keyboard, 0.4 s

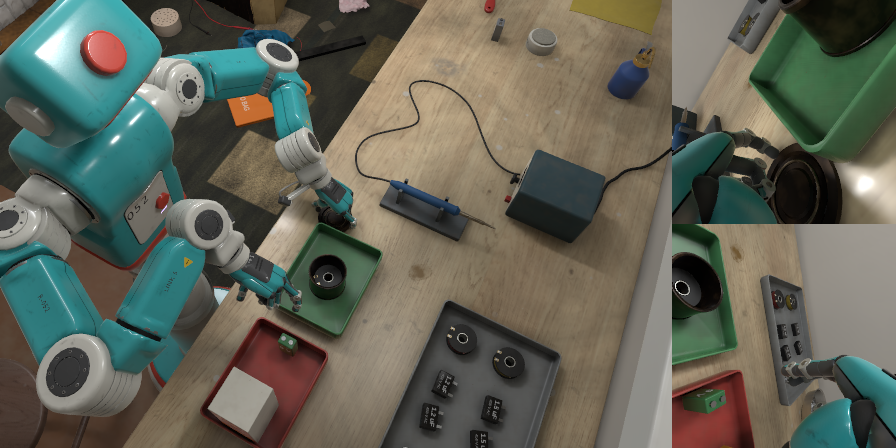R -76 676 257, -3 95 -30, 99 0 -12, 63, tips 10 -8 81, 16 69 82, 4 70 83, -6 26 43, -14 26 39. L 21 820 473, 0 100 0, -88 0 48, 42, tips 10 5 76, 10 -66 76, 4 -29 49, -6 -26 44, -14 -26 40. Camera 1704, 2 87 49, 100 -3 0

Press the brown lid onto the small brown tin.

L> x18 thumb 0 -5 2 index 0 7 3 middle 0 0 -2 ring 0 0 -2 little 1 0 -2
